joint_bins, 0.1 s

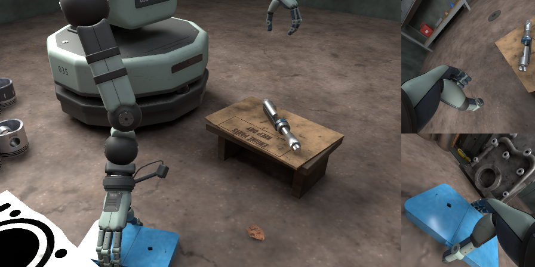R joints 96 33 8 80 25 27 35, 512 -484 17, 21 0 -98, 43 -90 9, 81, tips 15 -24 96, 18 97 99, 3 97 101, -10 97 98. L joints 145 31 43 129 54 7 13, 460 173 306, -2 -10 -99, -97 -24 5, 47, tips 13 -9 104, 17 -69 105, 3 -69 105, -10 -69 103. Torso joints 20. Camera 970 -806 624, -54 66 -53, 77 64 0

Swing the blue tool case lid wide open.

128 132 128 128 133 127 134 255 128 129 128 128 126 128 128 126 128 128 128 128 128 128 128 128 128 128 128 147 128 128 128 128 128 128 128 128 128 128 128 128 128
